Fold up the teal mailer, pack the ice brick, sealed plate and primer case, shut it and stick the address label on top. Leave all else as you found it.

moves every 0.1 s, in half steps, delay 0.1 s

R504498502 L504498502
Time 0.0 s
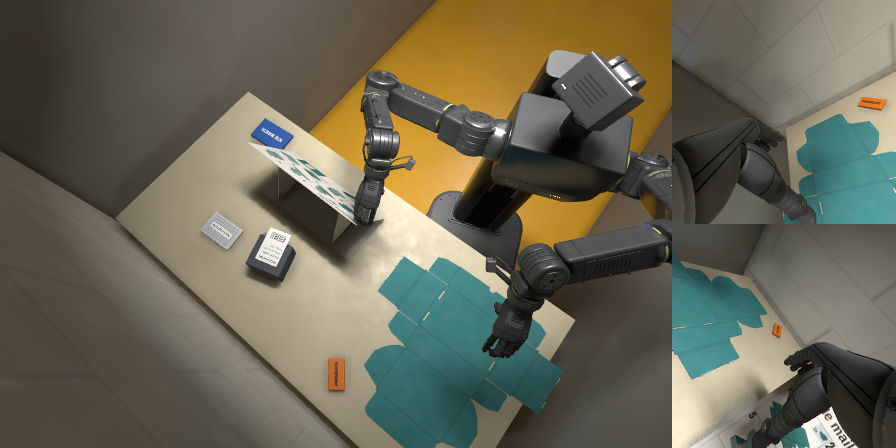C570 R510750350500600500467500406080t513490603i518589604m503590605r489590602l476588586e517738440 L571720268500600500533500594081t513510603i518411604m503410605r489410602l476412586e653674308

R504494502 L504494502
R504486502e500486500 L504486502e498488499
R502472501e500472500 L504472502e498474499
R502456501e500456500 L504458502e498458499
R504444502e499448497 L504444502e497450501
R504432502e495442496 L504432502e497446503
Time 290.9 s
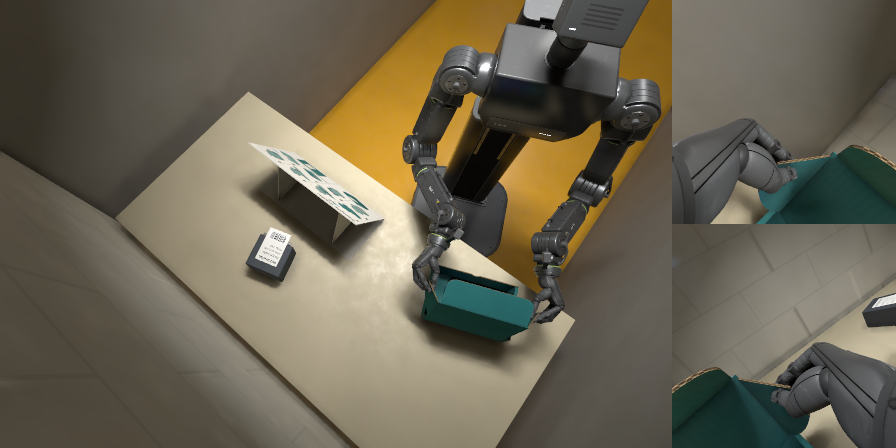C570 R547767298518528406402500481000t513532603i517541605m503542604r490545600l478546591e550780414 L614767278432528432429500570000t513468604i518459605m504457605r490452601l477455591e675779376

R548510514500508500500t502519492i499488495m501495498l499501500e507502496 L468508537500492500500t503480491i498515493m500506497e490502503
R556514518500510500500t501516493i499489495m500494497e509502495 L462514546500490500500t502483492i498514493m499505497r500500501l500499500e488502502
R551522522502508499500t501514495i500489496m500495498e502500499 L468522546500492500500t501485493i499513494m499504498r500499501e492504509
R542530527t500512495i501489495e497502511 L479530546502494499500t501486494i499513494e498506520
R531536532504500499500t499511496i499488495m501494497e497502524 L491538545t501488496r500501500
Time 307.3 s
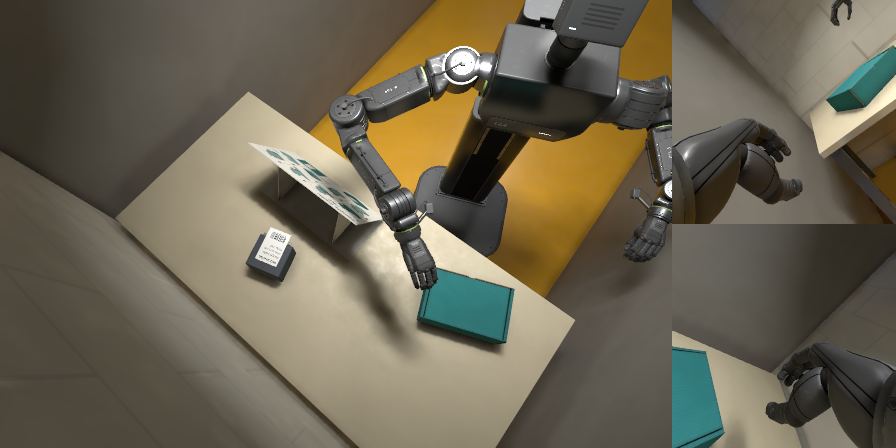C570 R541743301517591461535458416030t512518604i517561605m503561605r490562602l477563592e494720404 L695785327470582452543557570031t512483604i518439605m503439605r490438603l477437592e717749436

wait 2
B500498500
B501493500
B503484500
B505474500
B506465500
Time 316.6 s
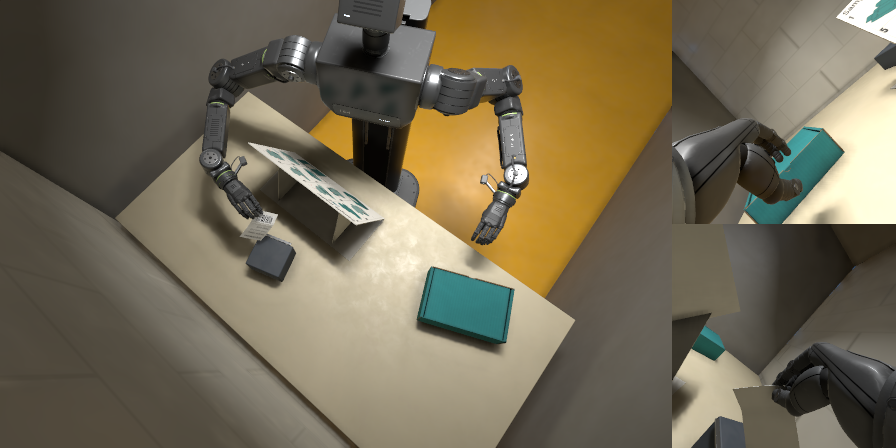C570 R425762354547570446546428448000t513534603i518543605m503542605r490540601l477540592e396744461 L589785341470582451543557570031t512483604i518439605m503439605r490438603l477437592e610749450

R525410406521518512500t502519491i502485493m500495498
R525408408522526516500
R525406408522530516500t502521490i502483492r501498499
R527404406522532516500t501522489m500494497
R526406404523532518500t501523488i499482491
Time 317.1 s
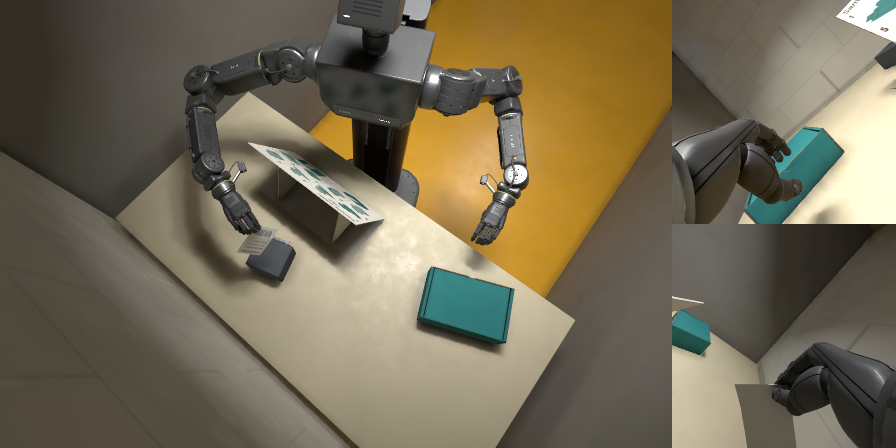C570 R430746337537580453547440435000t514535603i517543605m503541605r490539601l477540592e386729441 L589785341470582452543557570031t512483604i518439605m503439605r490438603l477437592e610749450

R525406402523534518500t501524487i499481490
R521422420519530515500
R516448451t501526486i498479489m502493497
R509476481504510505500
Rt502527484m501492496
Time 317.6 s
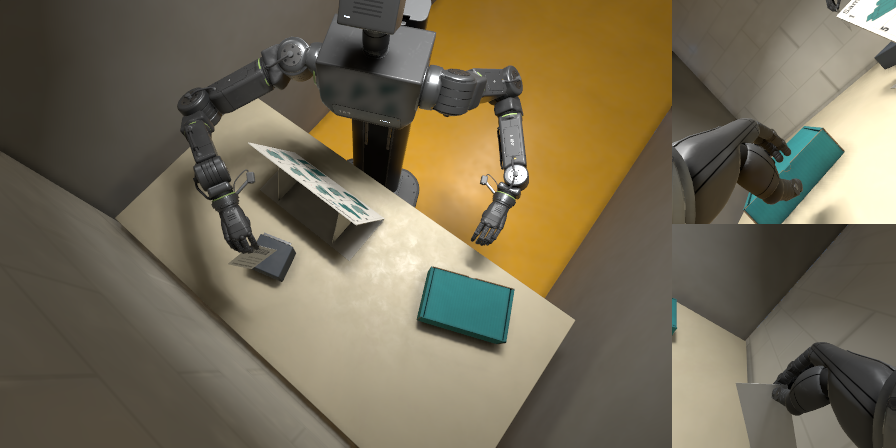C570 R434728317518591461536458417000t514535603i518543605m503541605r490539601l477540592e389724417 L589785341470582452543557570031t512483604i518439605m503439605r490438603l477437592e610749450

Rt501528484i497478488m500490495
Rt502529483m500490494
Rt502529482i497477487m502490494
Rt502530481i497476486
hold
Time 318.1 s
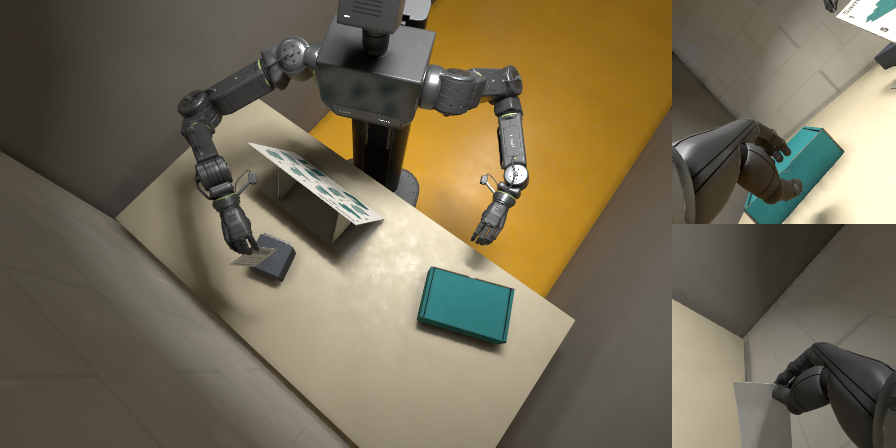C570 R434727316516591461535458416000t514536603i518543606m501541606r491538600l477540592e389724415 L589785341470582452543557570031t512483604i518439605m503439605r490438603l477437592e610749450

R501500502t503531480i497475485m503489493
Rt503532479i497474484m503488493
hold
Rt503533478
hold
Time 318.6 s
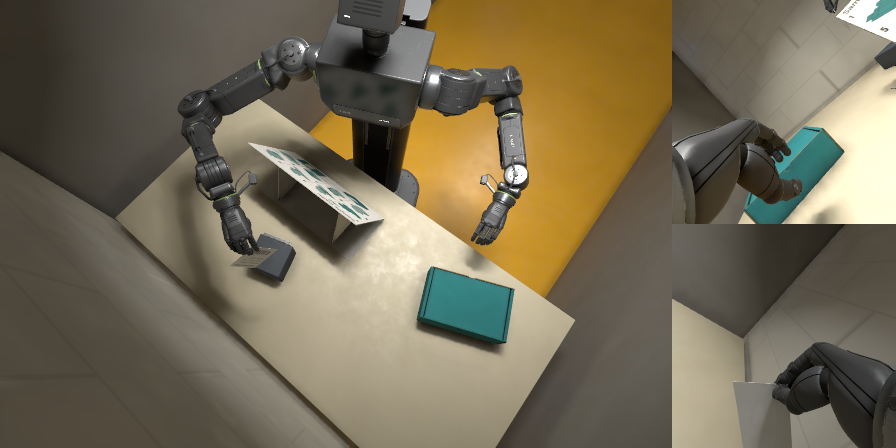C570 R434727316516591461535458417000t514536603i518543605m502541606r491538600l477540592e389724415 L589785341470582452543557570031t512483604i518439605m503439605r490438603l477437592e610749450

hold
B500502500
B498509499
B497518497
Rt502532478i497473483m502487491 B495528496
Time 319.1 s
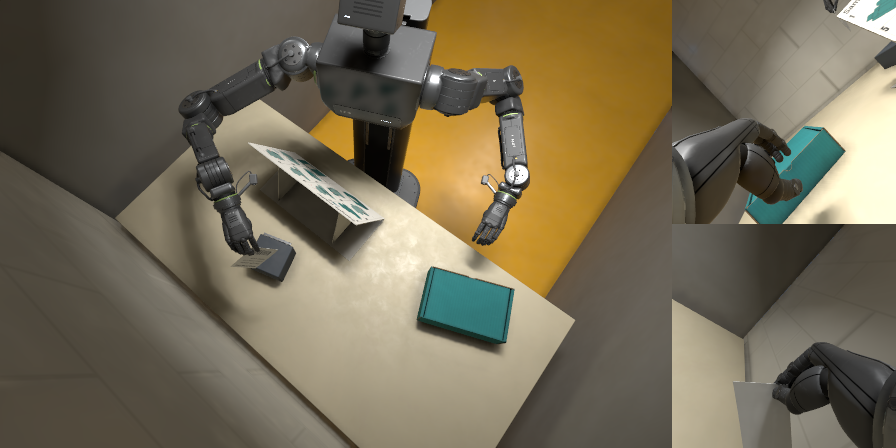C570 R435728316517591461535458416000t514536603i518543605m502541606r491538600l477540592e391724415 L590785341470582452544557570031t512483604i518439605m503439605r490438603l477437592e612749449

B494537495
B492546494
Rt502532479m501488492 B491553493
B489559492
B489564491
